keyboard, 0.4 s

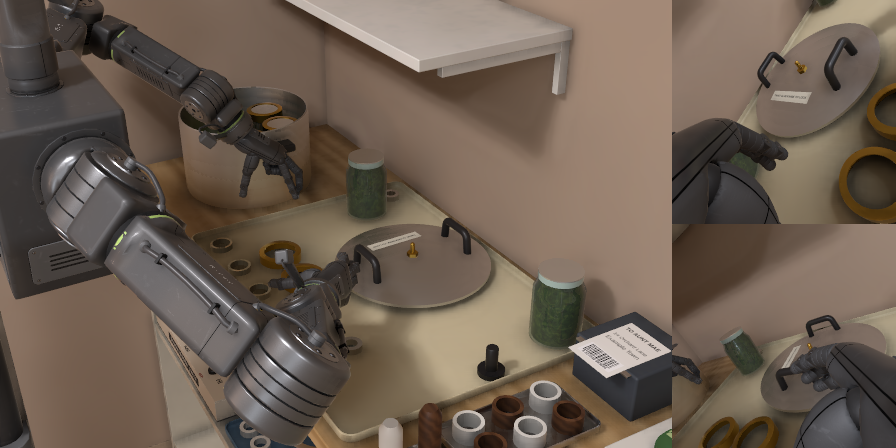R -64 710 1138, -50 34 80, 85 0 53, 81, tips 13 -19 99, 18 98 99, 3 99 100, -11 99 97, -23 94 81. L -140 721 1424, -1 100 1, -100 -1 2, 81, tips 13 8 104, 20 -86 106, 5 -86 105, -8 -34 55, -18 -33 50. Base. Camera 832, -2 49 87, 100 3 0

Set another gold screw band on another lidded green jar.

L> d10 f32 s36
